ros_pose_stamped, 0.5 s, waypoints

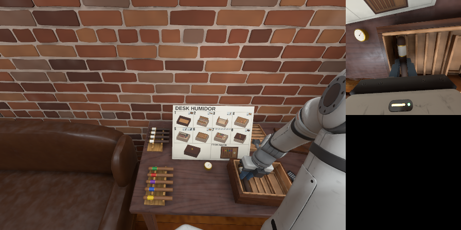R 420 -42 69, -4 15 -99, 22 -96 -16, 19. Base. Camera 5 175 707, 74 22 -64, 29 -96 0
pose: {position: {x: 0.4199, y: -0.0421, z: 0.0689}, orientation: {x: -0.990, y: -0.112, z: 0.013, w: 0.079}}
gripper: {position: 0.0186}
base: {forward: 0.0000, left: 0.0000, turn_left: 0.000}

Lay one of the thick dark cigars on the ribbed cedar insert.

pose: {position: {x: 0.4199, y: -0.0405, z: 0.0489}, orientation: {x: -0.990, y: -0.112, z: 0.012, w: 0.079}}
gripper: {position: 0.0127}
